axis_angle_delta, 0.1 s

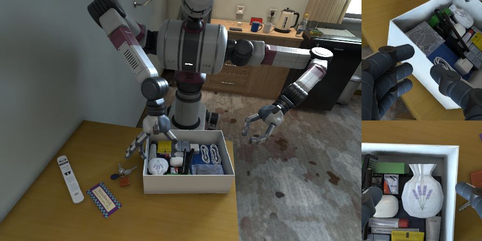R 667 -49 148, 38 12 -92, 30 -96 0, 85, tips 0 -56 145, 23 103 129, 0 47 147, -23 102 129. L 540 279 184, 54 -63 -56, -61 -75 26, 19, tips 0 19 145, 23 -17 146, 0 -18 147, -23 -17 147. Camera 1181 72 726, -78 -7 -62, -14 99 6

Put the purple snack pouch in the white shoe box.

right position: 1.9 -4.1 -0.6; rotation: 0.23 -0.78 0.59 9.4; gripper: 7.2; thumb: 0.0 0.8 0.0; index: 0.0 0.0 0.0; middle: 0.0 -0.5 0.0; ring: 0.0 0.1 0.0
left position: 0.0 0.0 0.0; gripper: 1.9; thumb: 0.0 0.1 0.0; index: 0.0 0.0 0.0; middle: 0.0 -0.1 0.0; ring: 0.0 0.0 0.0
